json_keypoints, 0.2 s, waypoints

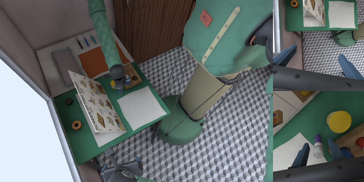R 512 -224 858, 0 0 -100, -42 -91 0, 49. L 714 245 1180, -10 -39 -91, -97 26 0, 110. Base. Camera 701 337 1880, -24 -42 -87, -87 49 0
{"right": {"points": [511.9, -224.1, 978.1, 526.3, -192.7, 858.1, 497.3, -255.1, 858.0]}, "left": {"points": [726.3, 292.3, 1290.2, 651.0, 262.2, 1180.5, 776.6, 228.6, 1180.5]}, "base": [0.0, 0.0, 0.000]}

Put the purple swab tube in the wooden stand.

{"right": {"points": [510.7, -223.5, 969.9, 525.5, -192.0, 850.0, 496.5, -254.5, 849.8]}, "left": {"points": [726.2, 292.4, 1290.3, 650.9, 262.3, 1180.5, 776.5, 228.7, 1180.6]}, "base": [-0.1, 0.0, 0.000]}
